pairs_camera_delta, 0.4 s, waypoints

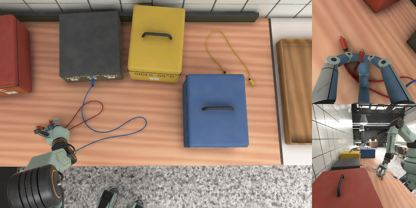R -448 89 1181, -43 -45 78, 85 -49 18, 15, tips 0 -21 141, 5 1 144, 18 -11 95. Base. Camera 1192, 2 -18 -98

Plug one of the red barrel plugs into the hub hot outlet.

position x=-1 y=-2 z=+0 rotation rx=-0.2 ry=+0.6 rz=-0.1 grip=-1 thumb thumb_x=+0 thumb_y=+9 thumb_z=-2 index index_x=-7 index_y=-14 index_z=-8 middle middle_x=+0 middle_y=+0 middle_z=+1 | base forward=+0 left=+0 turn_left=+0.0
